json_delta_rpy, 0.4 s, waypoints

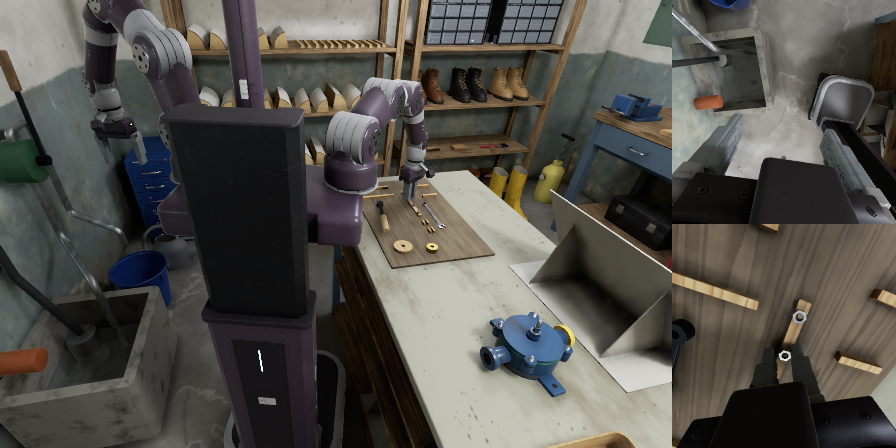R 519 -405 36, 0 0 -100, 72 -69 0, 21. L 239 499 263, 0 0 -100, 0 -100 0, 94. Base. Camera -704 -206 716, 82 6 -56, 8 -100 2

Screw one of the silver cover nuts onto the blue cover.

{"right": {"position": {"x": 0.8, "y": 0.1, "z": -3.8}, "rotation": {"roll": -0.1, "pitch": -0.1, "yaw": 0.0}}, "left": {"position": {"x": -0.1, "y": -0.1, "z": 0.1}}, "base": {"forward": 0.1, "left": 0.0, "turn_left": 0.0}}
